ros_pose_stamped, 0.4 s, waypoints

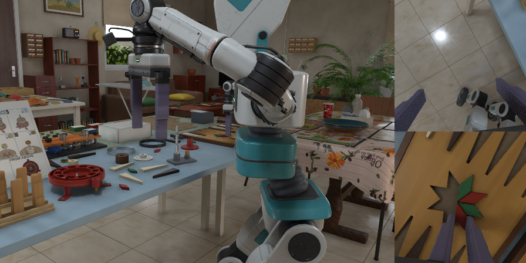R 143 -718 34, 0 0 -100, -20 -98 0, 20. L 360 420 271, 0 0 -100, 56 -83 0, 128. Base. Camera 201 1207 427, 6 -98 -20, -100 -6 3
right_pose: {position: {x: 0.1431, y: -0.7177, z: 0.0339}, orientation: {x: -0.995, y: 0.102, z: 0.002, w: 0.002}}
right_gripper: {position: 0.0196}
left_pose: {position: {x: 0.3599, y: 0.4196, z: 0.2713}, orientation: {x: 0.955, y: 0.295, z: -0.001, w: 0.001}}
left_gripper: {position: 0.1280}
base: {forward: 0.0000, left: 0.0000, turn_left: 0.000}

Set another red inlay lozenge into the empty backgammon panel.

right_pose: {position: {x: 0.1430, y: -0.7176, z: 0.0308}, orientation: {x: -0.995, y: 0.102, z: 0.001, w: -0.002}}
right_gripper: {position: 0.0346}
base: {forward: 0.0000, left: 0.0001, turn_left: 0.000}
